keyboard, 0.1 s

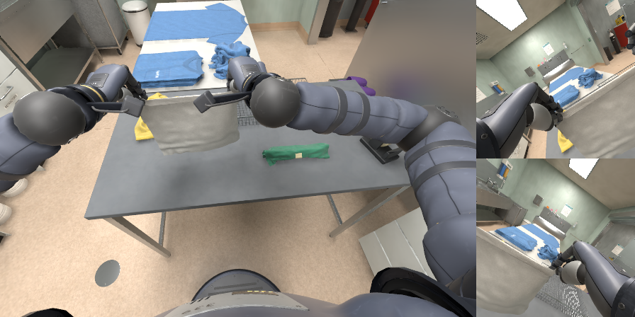R -13 302 421, -19 85 49, -15 -52 84, 0, tips 7 57 118, 21 51 126, 4 75 126, -13 73 122, -27 70 109. L -232 303 397, 8 85 52, 5 52 -85, 0, tips 14 -38 125, 22 -50 126, 2 -49 126, -13 -47 122, -28 -49 109. Base. Head -6 54. Camera 1442, 0 81 58, 100 0 0

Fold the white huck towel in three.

R> f5 s3 k1 L> f5 s4 k2
